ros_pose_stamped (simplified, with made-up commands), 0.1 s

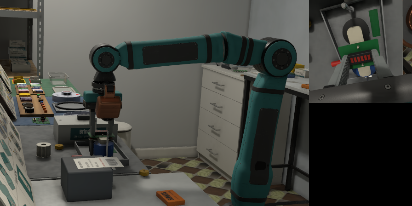R 548 7 83, 0 0 -100, -99 -11 0, 43. Base. Camera 708 1407 465, -22 -95 -20, -98 21 6
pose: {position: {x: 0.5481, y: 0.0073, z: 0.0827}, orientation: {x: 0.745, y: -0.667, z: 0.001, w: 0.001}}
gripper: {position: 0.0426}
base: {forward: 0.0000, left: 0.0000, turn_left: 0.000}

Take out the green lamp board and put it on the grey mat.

pose: {position: {x: 0.5480, y: 0.0073, z: 0.0876}, orientation: {x: 0.745, y: -0.668, z: 0.002, w: 0.000}}
gripper: {position: 0.0326}
